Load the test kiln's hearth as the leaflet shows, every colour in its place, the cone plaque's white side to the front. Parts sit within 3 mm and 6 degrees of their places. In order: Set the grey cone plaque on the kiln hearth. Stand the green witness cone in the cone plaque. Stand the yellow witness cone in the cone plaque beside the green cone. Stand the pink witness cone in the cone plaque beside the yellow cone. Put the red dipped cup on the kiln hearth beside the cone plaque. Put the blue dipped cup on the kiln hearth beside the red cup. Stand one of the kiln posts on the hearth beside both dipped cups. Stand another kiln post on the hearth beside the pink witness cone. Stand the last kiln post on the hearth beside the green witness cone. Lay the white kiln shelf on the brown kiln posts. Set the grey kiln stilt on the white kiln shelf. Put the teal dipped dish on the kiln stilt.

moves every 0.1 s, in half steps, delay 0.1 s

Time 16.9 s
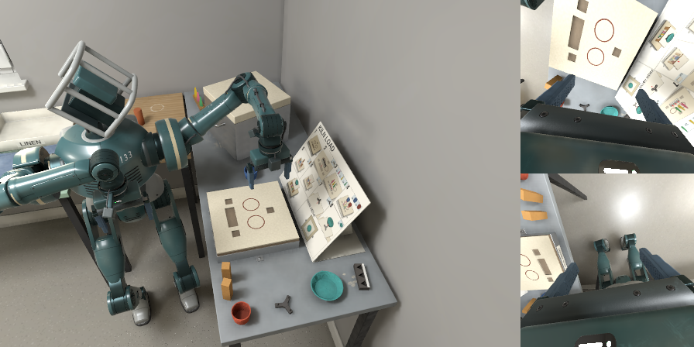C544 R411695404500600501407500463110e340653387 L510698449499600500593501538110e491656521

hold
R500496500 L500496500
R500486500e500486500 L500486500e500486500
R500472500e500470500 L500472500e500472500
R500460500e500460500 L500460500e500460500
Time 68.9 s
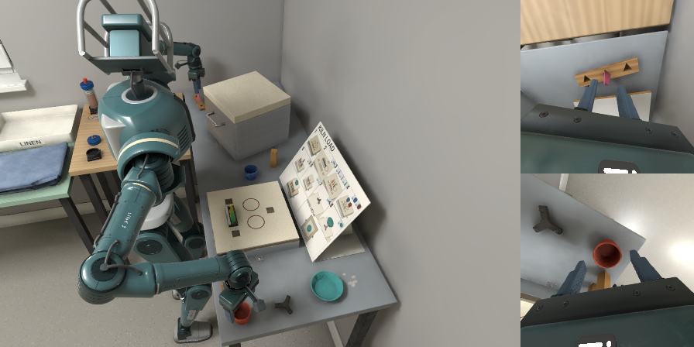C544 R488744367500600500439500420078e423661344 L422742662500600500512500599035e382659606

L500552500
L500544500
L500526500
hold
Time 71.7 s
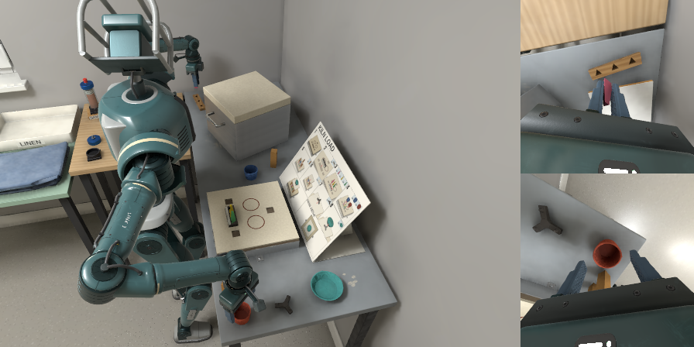C544 R488744367500600500439500420078e423662344 L423726655500600501518499598014e371658601

L520404448498526501500
L530412437498526501500
L538422428498526501500
L547436420497528499500
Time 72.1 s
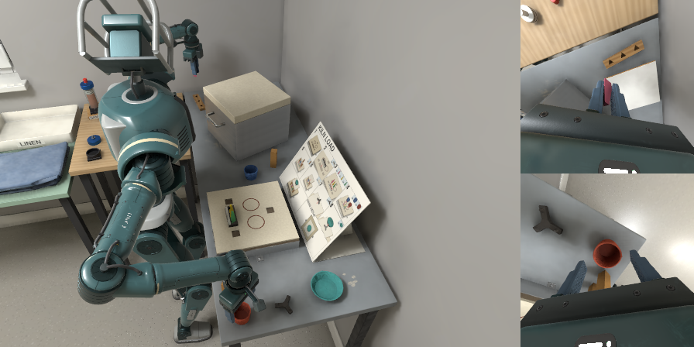C544 R488744367500600500439500420078e423662344 L426705645500600501534499594014e367656598

L554450416497530499500
L559464413498530501500
L564472409498530501500
L563476408500528500500
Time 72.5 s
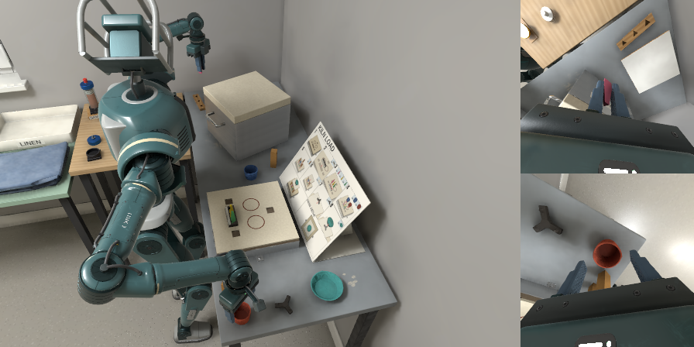C544 R488744367500600500439500420078e423662344 L437694627500600501553499585014e369655599

L562480406499530498500e545510524
L558482404497530499500
L556486403497530499500
L550490397500528500500
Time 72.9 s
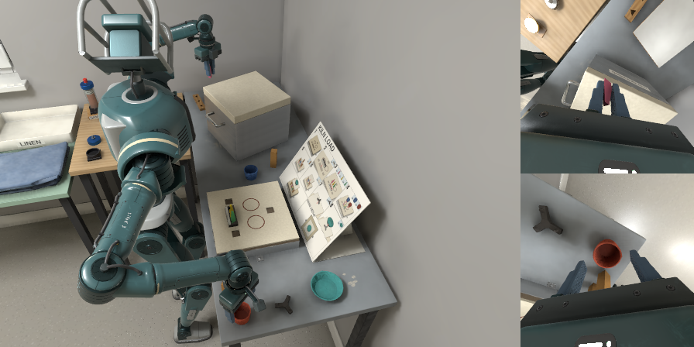C544 R488744367500600500439500420078e423662344 L450689607500600500570500571014e378656604

L544492396500528500500
L538496393498528501500
L532500394497528499500
L527504390499528498500
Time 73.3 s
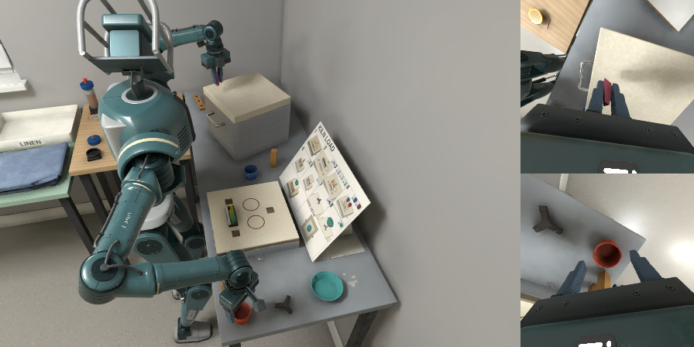C544 R488744367500600500439500420078e423662344 L460688585500600501583500555014e392657609

L521506389500526500500
L519508388498524501500
Re500502500 L519510388498524501500e612496492
L517510389500522500500
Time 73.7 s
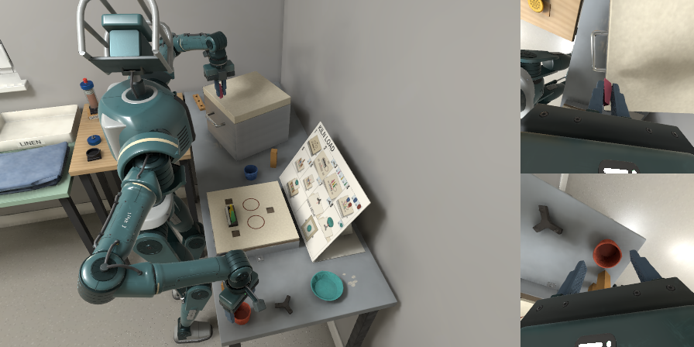C544 R488744367500600500439500420078e423662344 L464689561500600500593500538014e413657610

L517508389499520498500
L517508389497514499500
L517510389
L519510388500502500500e623484430
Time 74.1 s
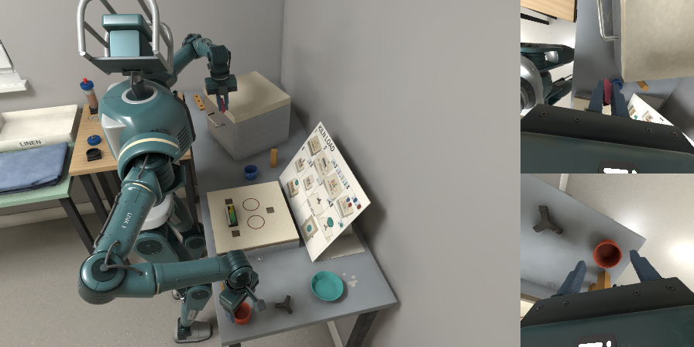C544 R488744367500600500439500420078e423662344 L468691538500600500597500524014e439656604

L518508386e609462422
L516508387e597458413
L517512389
L518520391
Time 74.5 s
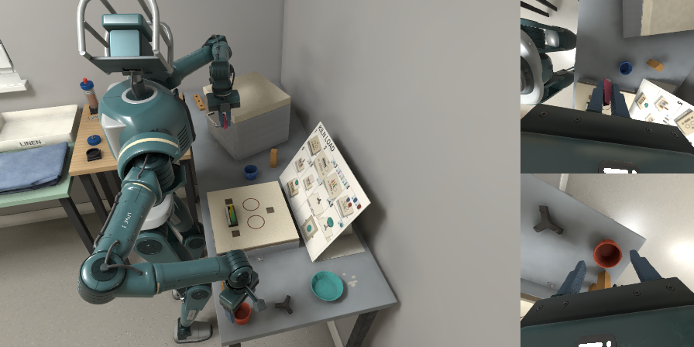C544 R488744367500600500439500420078e423662344 L471693514500600501597500524014e463650587

L516526392
L514538396
L511550399
L509562408
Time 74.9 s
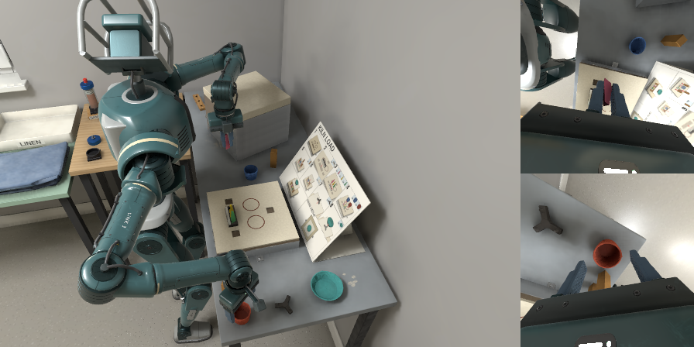C544 R488744367500600500439500420078e423662344 L474700489499600501597501524014e481652560

L509572415
L505582424
L503590432497502499500
L503594440
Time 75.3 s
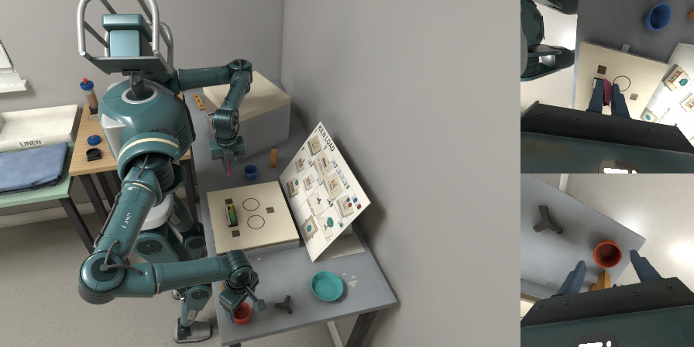C544 R488744367500600500439500420078e423662344 L475713473499600501597501524014e485658547

L502592445499500498500
L501578455
L501558467
L501532483
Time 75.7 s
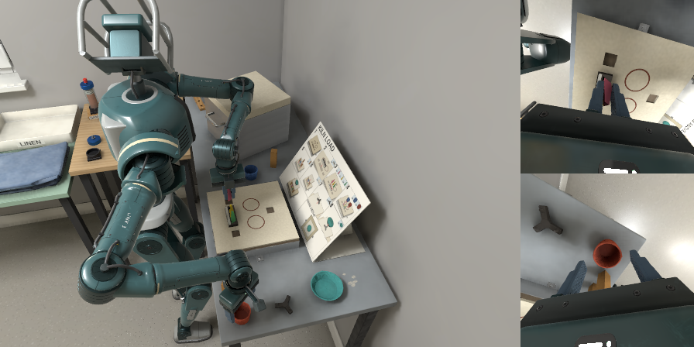C544 R488744367500600500439500420078e423662344 L475732461500600500597500524014e486668535

hold
hold
hold
L501506502498502501500
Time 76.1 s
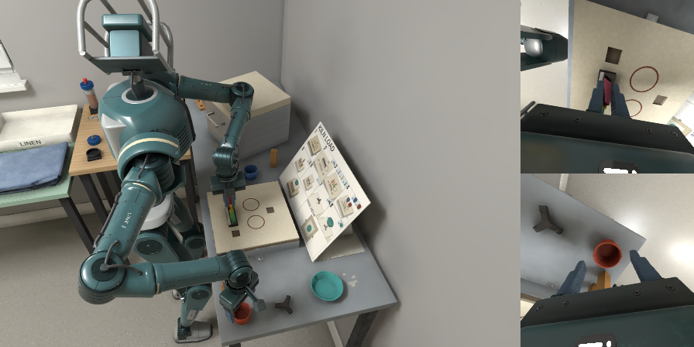C544 R488744367500600500439500420078e423662344 L475736459500600500597500524014e486671533

L503514501499504503500
L503516501499502503500
L502512499
L500510500
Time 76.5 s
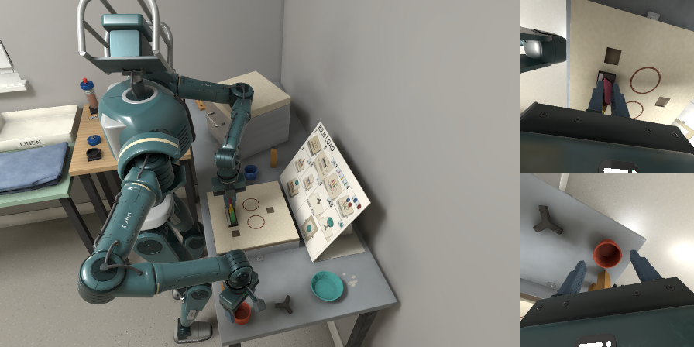C544 R488744367500600500439500420078e423662344 L476738459498600499598502522014e485672533

L500514500
L500516500
L500514500
hold
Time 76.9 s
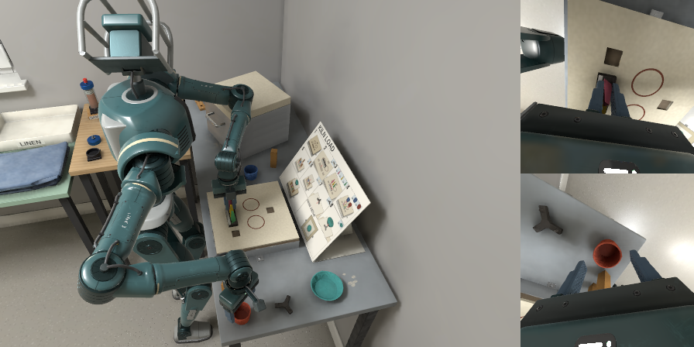C544 R488744367500600500439500420078e423662344 L476741459499600499597502522014e485674533

L500502500
hold
hold
L500502500500500500512
hold
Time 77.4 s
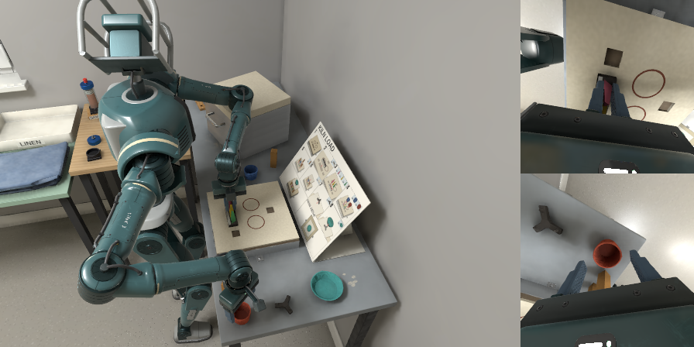C544 R488744367500600500439500420078e423662344 L476742459499600499597502522014e485674533

hold
hold
hold
hold
R498522501 L500484500
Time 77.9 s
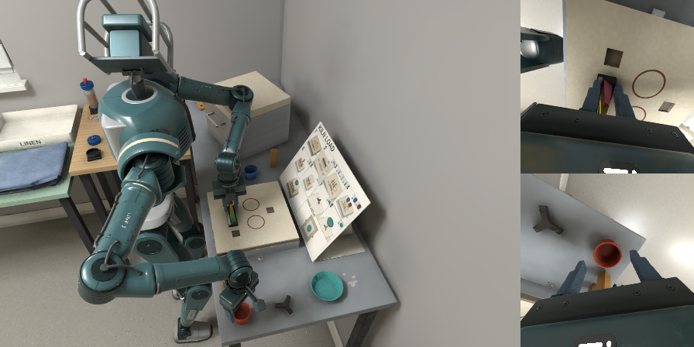C544 R488744367500600500439500420078e423662344 L476742459499600499597502522026e485674533

R497544502 L500468500
R498550501 L500460500
R500544500500500500494e521508499 L501458502500500500503
R500526500e513504499 L503450512501502502500
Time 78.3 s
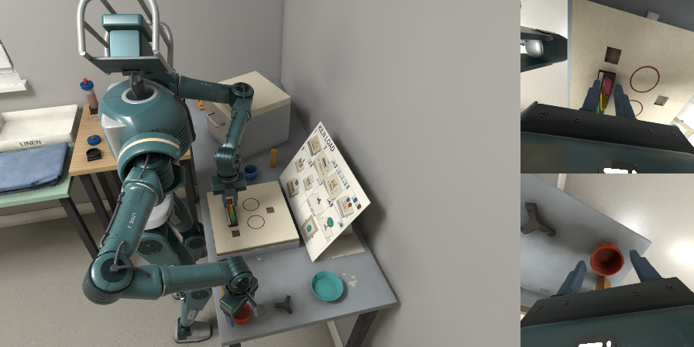C544 R488753368500600500439500421075e427662344 L476734459499600499598501522029e486670534

R501508502500500500494e504502500 L507448526503504501508
R498500501500500500494 L514470557505508501500
R500500500500500500494 L522500587510512501510
R500500500500500500494 L526520601510516501500
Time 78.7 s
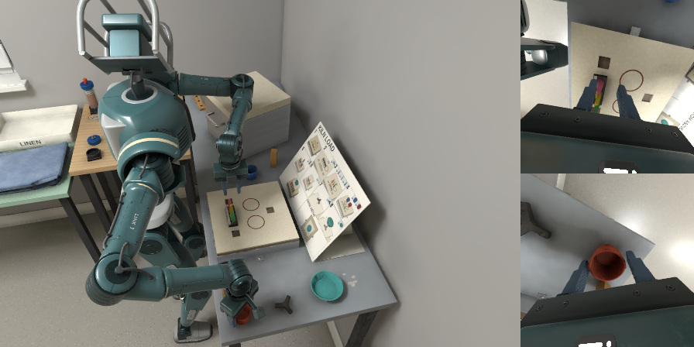C544 R488754368500600500439500421063e428662344 L478728467498600502598502518041e486666539

R500500500500500500494 L527524603510518501512
R500500500500500500494 L526526601513518502500
R500500500500500500494 L528526600512518500511
L527526598512518500500
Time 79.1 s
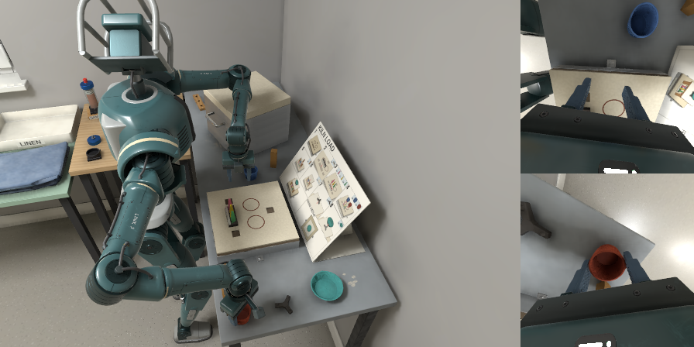C544 R488755368500600500439500420057e428662344 L484733489498600510600501505061e483666556

R500500500500500500494 L526526601512516500509
L527528598511516498500
L527528591511514498504
L520526572509510499500
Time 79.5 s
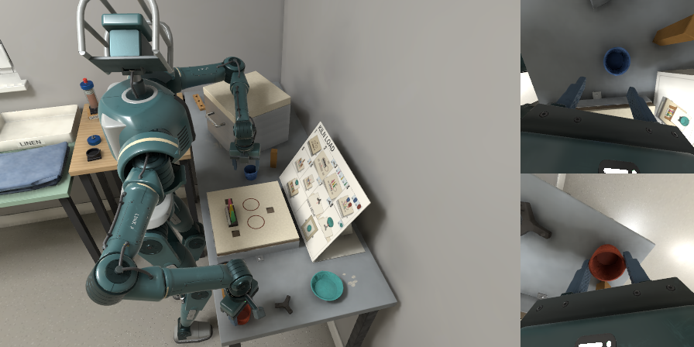C544 R488754368500600500439500420057e428662344 L490739510501599517600500493078e476665571

L515524552506506499500
L507516526502504499500
hold
L500500500
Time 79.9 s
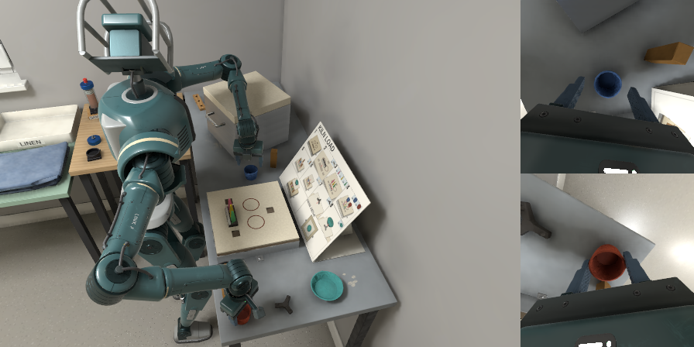C544 R488754368500600500439500420057e428662344 L492743519502598520599500488078e472666577

hold
R500496500
R502482508
R510464520
R524456547
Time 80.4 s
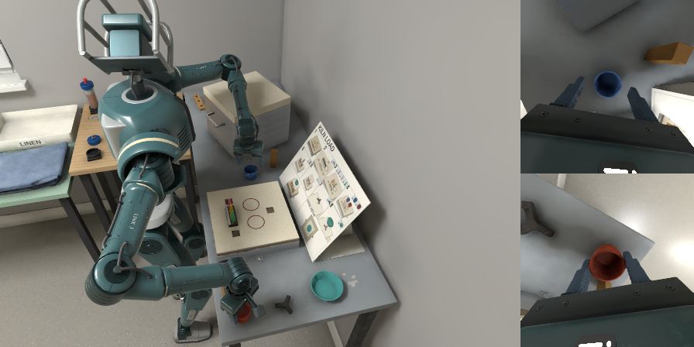C544 R488752369500600500439500421057e427662344 L492743519502598520599500488078e472666577

R535454573
R540460586
R543462591
R544466592
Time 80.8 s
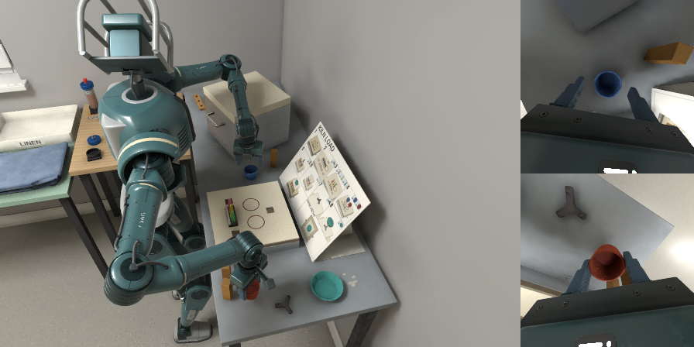C544 R497742386500600500439500421057e441661344 L492743519503598520599500489078e472666577

R543468593
R538470597
R532472600
R522478601
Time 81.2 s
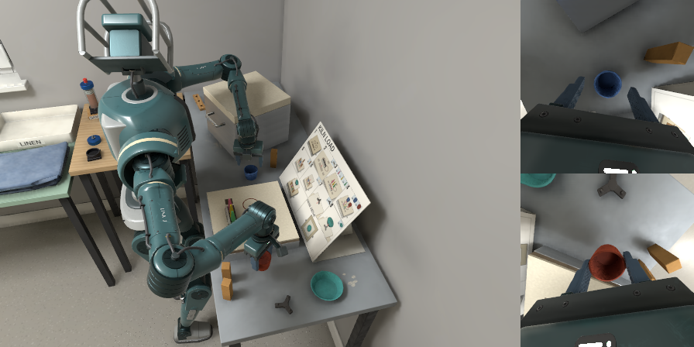C544 R504736404500600499439499420057e457660347 L492743519503598520599500489078e472666577

R512482605e596482550 Le500500500
R496490605e593482556
R485496603e585490563
R472506601e577498565 Le502490496
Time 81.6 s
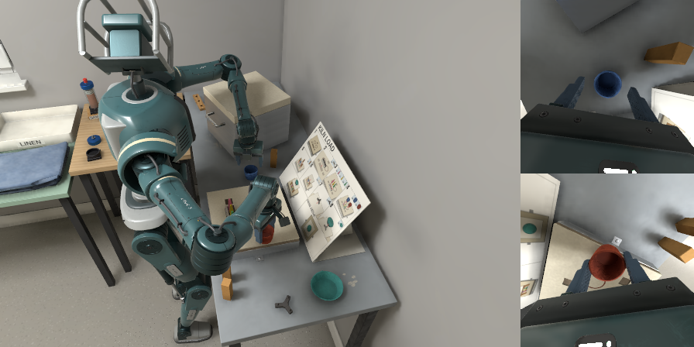C544 R506733426500600499439499421057e478657358 L492743519502598520599500489078e472666577

R467512595e573504570
R470516574503500501500e554506558
R476518552
R488510526
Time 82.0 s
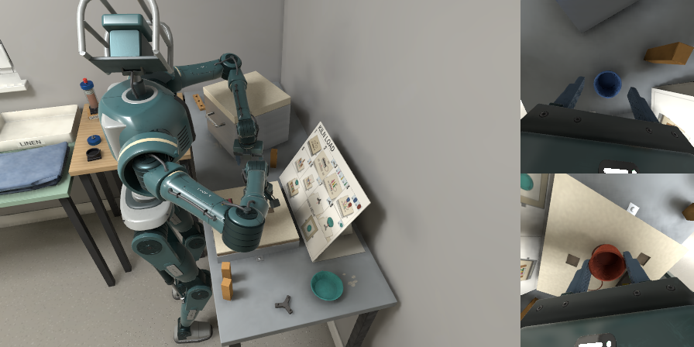C544 R500736444500600500439500420057e493657372 L492743519503598520599500488078e473664577

R496504509
hold
hold
R500508500
R503518501498500501500
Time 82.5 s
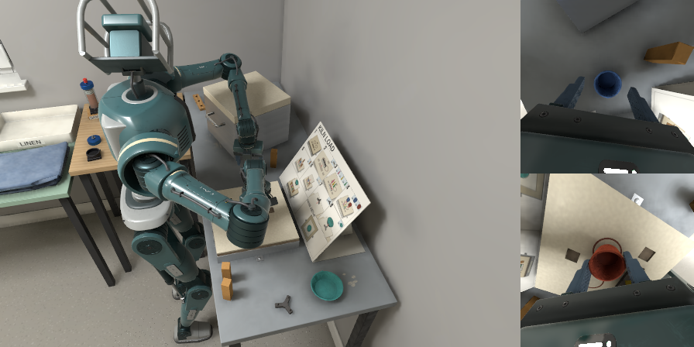C544 R499737446500600500439500420057e496658375 L492743519503598520599500488078e473664577

R503520501
R502516499
R499510498
hold
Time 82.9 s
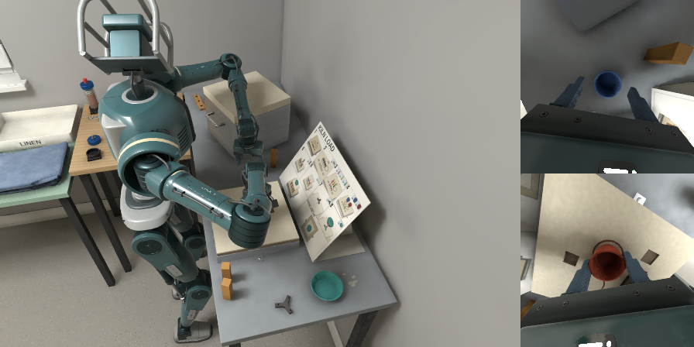C544 R499740446499600500439499420057e496660376 L492743519503598520599500489078e473664577

hold
R500504500501500502512
R500502500
hold
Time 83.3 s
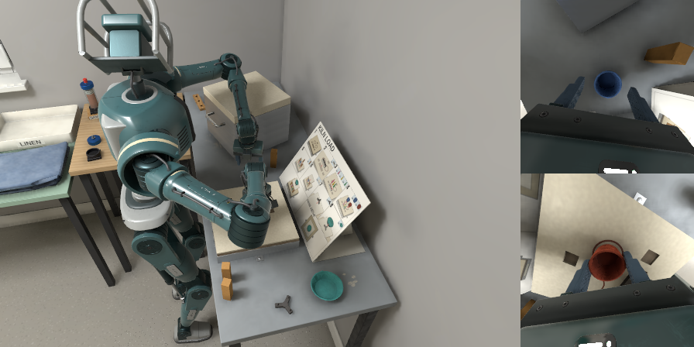C544 R499740446499600500439500420062e496660376 L492743519503598520599500489078e473664577

L500498500
hold
hold
hold
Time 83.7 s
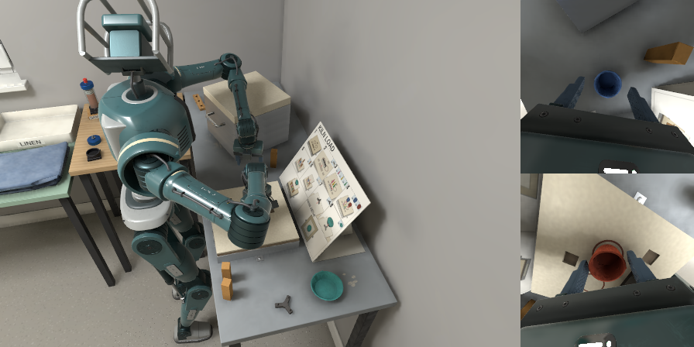C544 R499740446499600500439499420069e496660376 L492743519503598520599500488078e473664577

R500484500 L503514501
R499466498 L505530501503500501500
R500446496 L504538500
R502436487 L502538499
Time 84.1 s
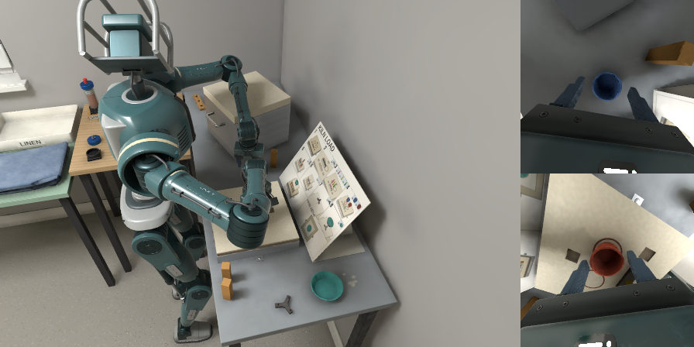C544 R499734446499600500439500420069e495657374 L493748519502598521599500489078e473667576

R503434458 L500534500
R504444430 L501526502500500500494
R503460409 L500514500
R504478399499500498500 L500506500500500500494
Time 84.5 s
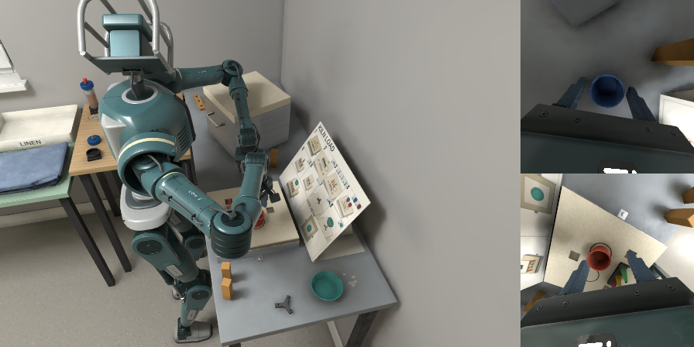C544 R500723436499600501439500420069e487654366 L493753519502598521599501489072e473670575

R505494396 L500500500
R505504396 L500500500500500500494
R505520401
R505532408 L500500500500500500494
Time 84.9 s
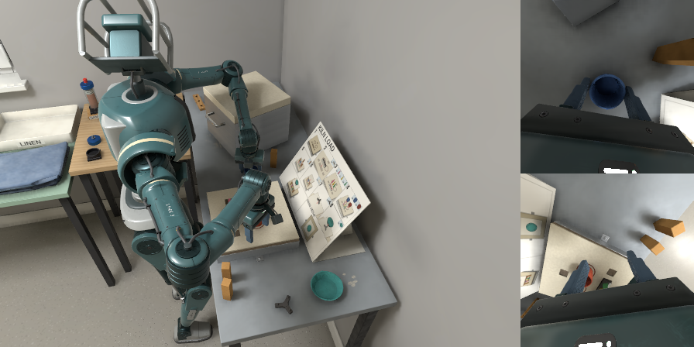C544 R500722414500600501439500420069e466657351 L493754519502598521599501489061e473671575

R503540435
R502540464 L500500500500500500494
R502526487
L500500500500500500494
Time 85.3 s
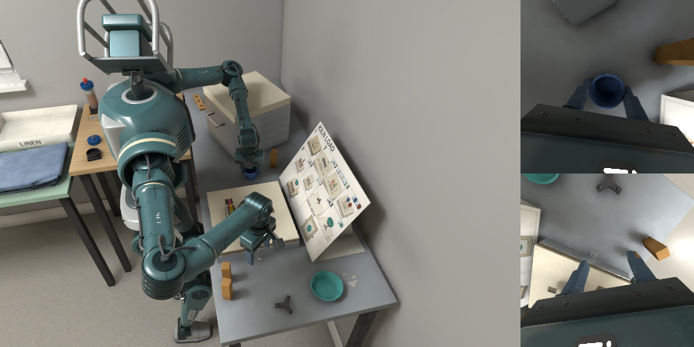C544 R501730402499600500439500420069e454660346 L493754519502598521599501489056e473671575

hold
hold
L497478495
L494454487
L490432471
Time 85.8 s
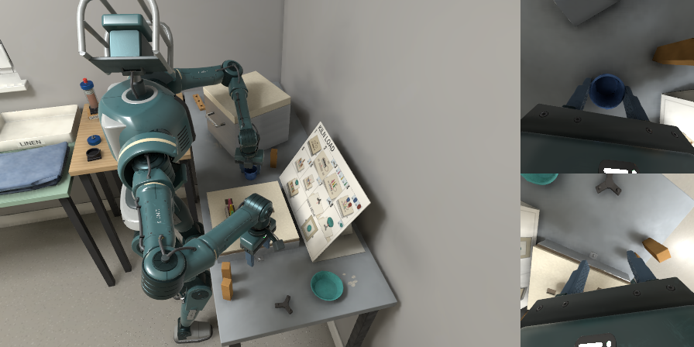C544 R501730402500600500439500420069e454660346 L493752519502598521599501489056e473670575

L484422454
L481426434
L480436421500500500500
L482452408e537482422
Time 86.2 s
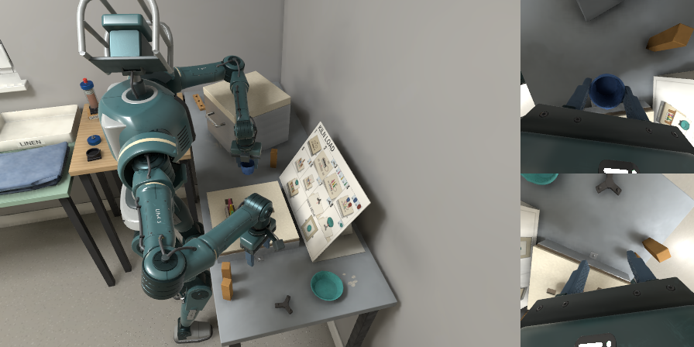C544 R501730402500600500439500420069e454660346 L490737510502598521599500489056e477664570

L486466401e535486408
L495480395
L507494395499500498500
L522510402
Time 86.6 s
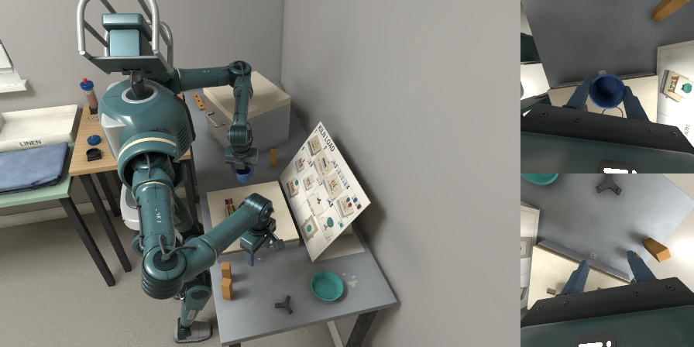C544 R501730402500600500439500420069e454660346 L487729489502598521599501489056e484661551

L534524409
L533532431
L524532455
L514520480
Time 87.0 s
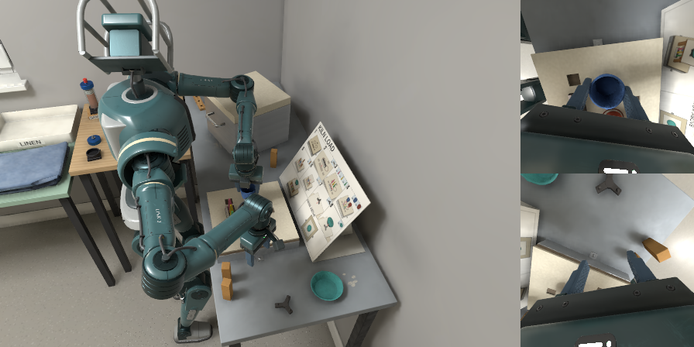C544 R501730402500600500439500420069e454660346 L492733470502598521599501489056e486665533

L505508492
hold
hold
L501510502498500501500
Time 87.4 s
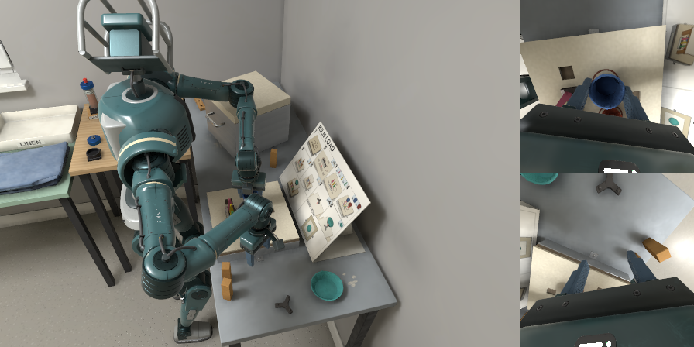C544 R501730402500600500439500420069e454660346 L494735467502598521599500489056e486667530

L500520500
L500522500498500501500
L499518498
L500510500
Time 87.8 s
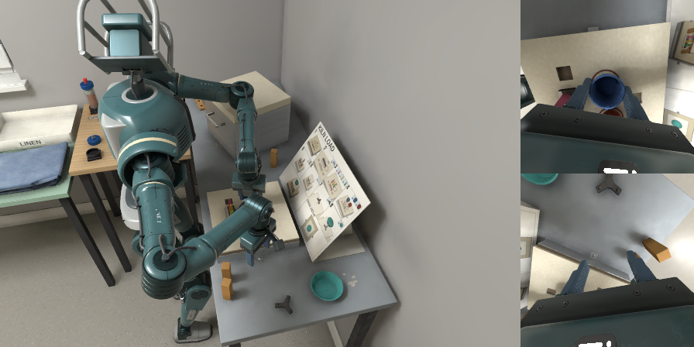C544 R501730402500600500439500420069e454660346 L494739467502598520599501489056e486669530

hold
hold
L500504500500500500513
L500502500
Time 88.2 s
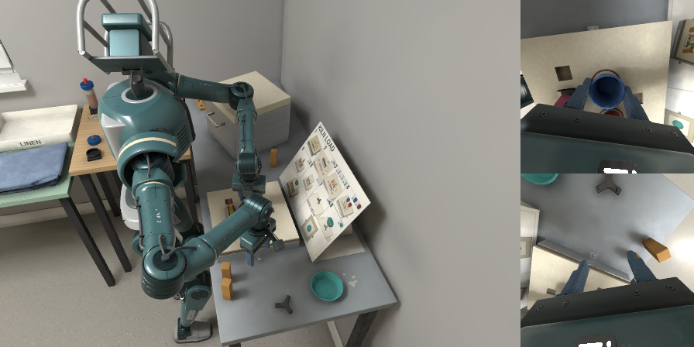C544 R501730402500600500439500420069e454660346 L494739467502598520599501489060e486669530

L500498500
hold
hold
hold
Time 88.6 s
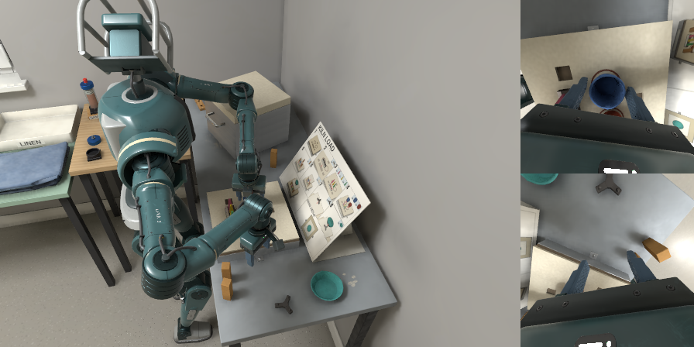C544 R501730402500600500439500420069e454660346 L494739467502598520599501489069e486669530

R500472500 L500486500
R500446500499500498500 L500472500e503476505
R500438500 L500456500496500500500
R497448499 L499446498491500501500
